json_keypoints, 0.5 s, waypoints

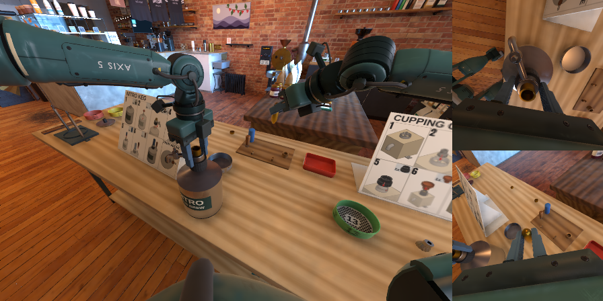R 511 -217 304, 74 26 -63, 34 -94 1, 17. L 445 23 208, -1 0 -100, 77 -64 0, 50. Base. Head -8 37. Camera 115 -12 472, 79 -11 -60, -14 -99 0
{"right": {"points": [422.6, -247.8, 379.0, 504.6, -199.5, 303.6, 517.0, -234.1, 303.9]}, "left": {"points": [446.2, 23.3, 328.1, 472.2, 0.3, 208.0, 418.5, 45.2, 208.2]}, "base": [0.0, 0.0, 0.000], "head": [-0.138, 0.648]}

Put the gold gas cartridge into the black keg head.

{"right": {"points": [422.5, -247.6, 379.1, 505.8, -202.8, 303.8, 515.7, -230.5, 304.1]}, "left": {"points": [446.3, 23.6, 327.1, 441.0, -1.7, 207.3, 449.7, 47.4, 206.9]}, "base": [0.0, 0.1, 0.000]}
